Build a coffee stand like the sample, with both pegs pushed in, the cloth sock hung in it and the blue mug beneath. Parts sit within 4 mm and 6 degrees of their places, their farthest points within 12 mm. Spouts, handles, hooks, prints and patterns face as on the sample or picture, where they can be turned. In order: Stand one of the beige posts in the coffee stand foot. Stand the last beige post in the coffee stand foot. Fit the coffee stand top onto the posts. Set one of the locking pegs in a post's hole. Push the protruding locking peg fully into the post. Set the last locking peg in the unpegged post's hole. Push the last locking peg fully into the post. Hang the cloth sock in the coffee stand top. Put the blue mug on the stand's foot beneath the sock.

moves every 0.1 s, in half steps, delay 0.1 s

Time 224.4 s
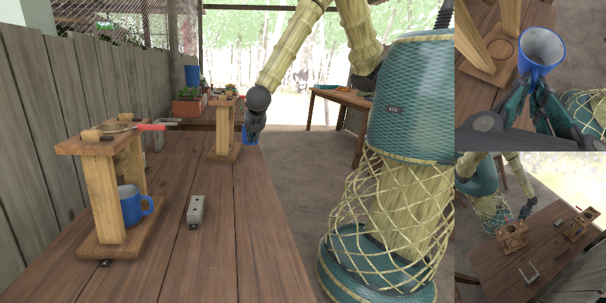C521 R529572488494577563600500509010e593426474

R543488543503464500500e534458522
R536494543500464500500e532466516
R525502539500464500500e524474512
R517506529502464499500e514482509
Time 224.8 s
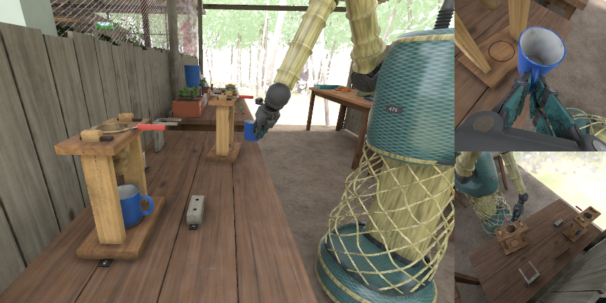C521 R535571497478577560594501533010e600418478

R511508524502464499500e509486508
R507508525501464502500e502490516
R505510524501462502500e496492521
R503510520500462500500e495494514
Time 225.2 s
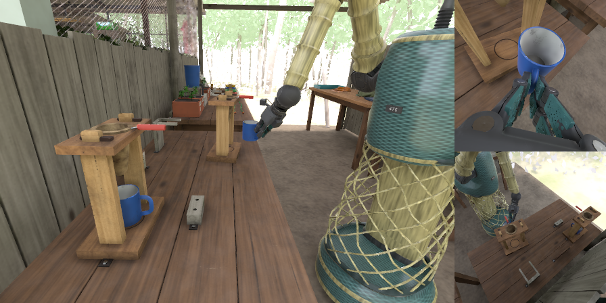C521 R538573503460577550579501561010e600416481

R500510520500464500500e485496524
R499512518500464500500e479498531
R497514520500462500500e473502538
R497514520500462500500e462502556
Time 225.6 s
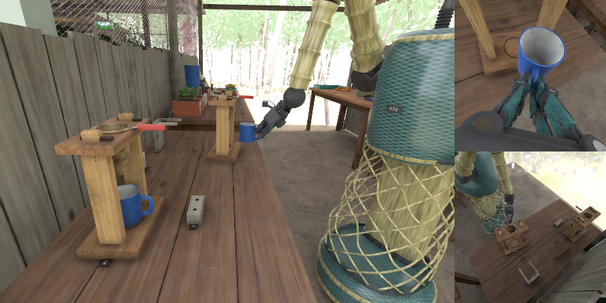C521 R537576507448577537559501581010e596415488

R498514517501462502500e453502576
R492514516501462502500
R488514517500464500500
R480516520500464500500
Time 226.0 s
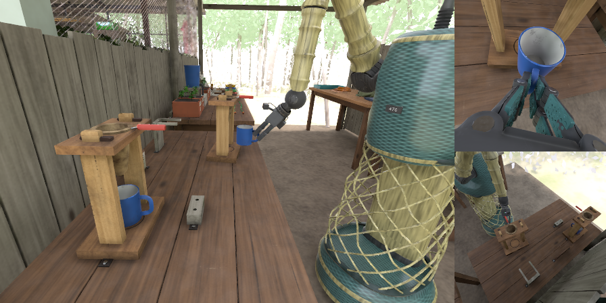C521 R536579511440577523537500593010e585416505

R469518521501466502500
R446518521498476501500
R425512517498490501500
R424504513
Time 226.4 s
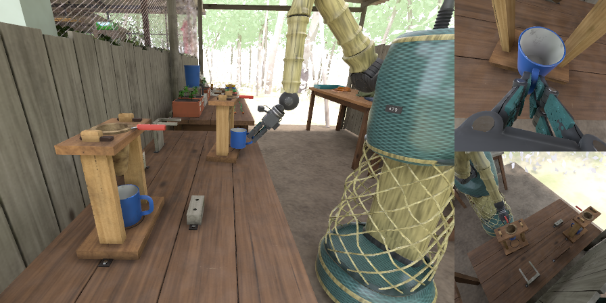C521 R524584515437577510517501599010e576421522

R437500510e489514498
R465500507501500502500
hold
hold
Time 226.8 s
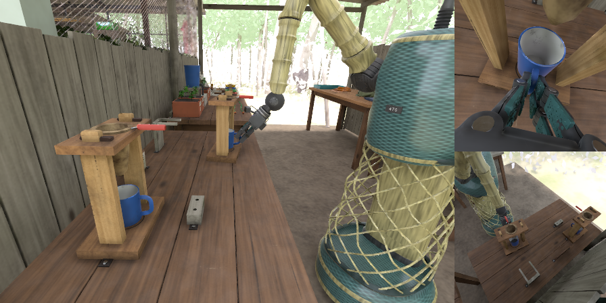C521 R515584517437577510517501599010e575422522

R502496499
hold
hold
R500504500501500502500
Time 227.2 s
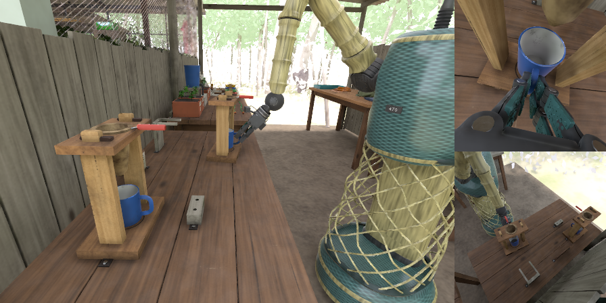C521 R516584517436577510517501599010e575422522

R502510499
R500512497
R499510498
R500506500
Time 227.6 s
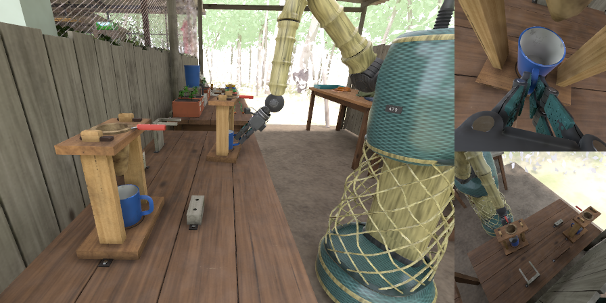C521 R515586517436576511517500599010e573424521

hold
hold
hold
R502500499500500500526
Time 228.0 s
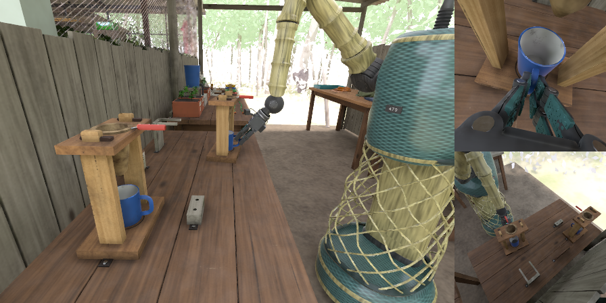C521 R515587517436576510517500599010e572425521

hold
hold
hold
R515494496500500500505
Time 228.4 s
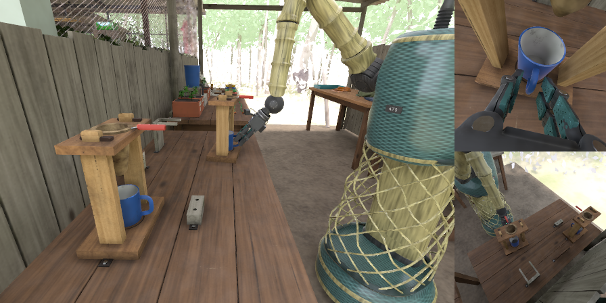C521 R515587517436576510517500599036e572425521

R540486493
R569478488501500502540
R589474485501500502540
R589474485500500500540
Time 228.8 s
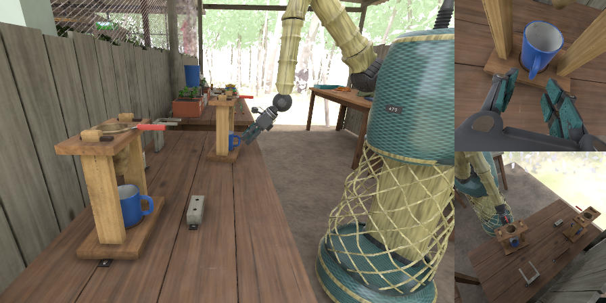C521 R529583515436576511517500599077e577420520

R575478486500500500535e531474481
R548486491e522484483
R522494496e510494493
Re502498499
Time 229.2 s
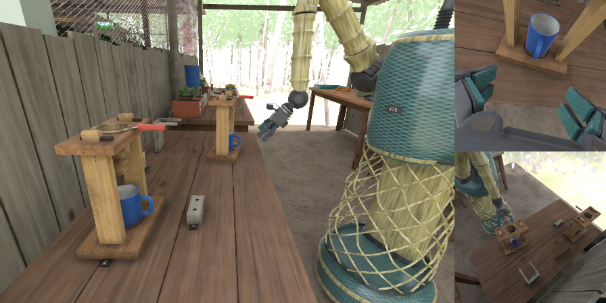C521 R540579512435576511517500599112e582416517

hold
hold
hold
hold
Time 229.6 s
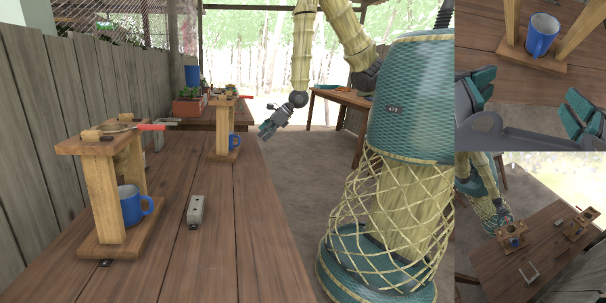C521 R540579513436576511517500599112e582416517

hold
hold
hold
hold
